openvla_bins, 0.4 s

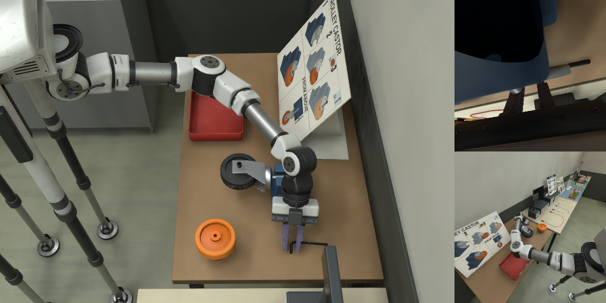R 162 235 1224, -4 94 33, 100 6 -7, 22. Camera 1150, -3 -58 -81

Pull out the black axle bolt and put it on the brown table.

127 112 107 134 145 134 52
